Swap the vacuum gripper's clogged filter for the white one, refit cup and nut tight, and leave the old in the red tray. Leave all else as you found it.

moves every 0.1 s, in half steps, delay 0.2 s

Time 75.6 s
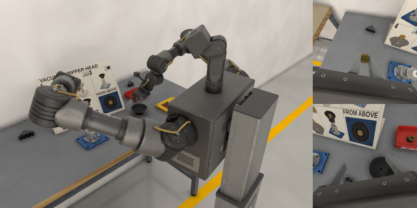C532 R468720606441576527543500590110e547643629 L382692515444576533567518572022e422620434

R510524512
hold
hold
hold
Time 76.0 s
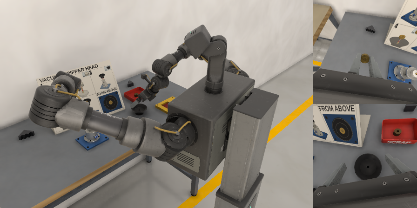C532 R474727614444575534552501586110e552647632 L382692515444576533567518572022e422620434

hold
hold
R500516500
R500532500
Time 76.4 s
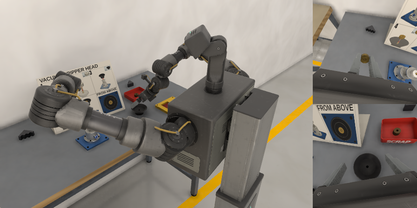C532 R475727614444575534552501585110e552647632 L382692515444576533567518572022e422620434

R503542501
R501542502
R500538500500502500500
R499534498
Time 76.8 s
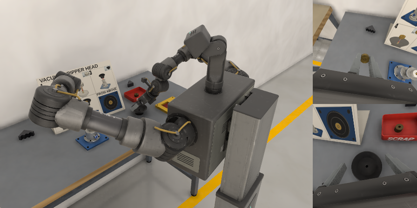C532 R475733614444576534552500585110e552651632 L382692515444576533567518572022e422620434

R499522498
hold
hold
R502498499500500500474
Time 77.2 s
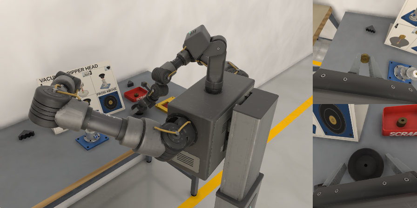C532 R474739614444576534553500585110e551656632 L382692515444576533567518572022e422620434

hold
hold
hold
hold
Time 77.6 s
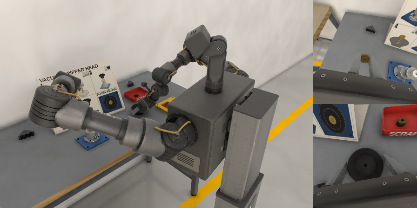C532 R475738614444576534553500585092e551656632 L382692515444576533567518572022e422620434

hold
hold
R500500500500500500490
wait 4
R500478500500498500500
R496456495500496500500e499462498
R478436476500488500500e484446490
R456432449499480498500
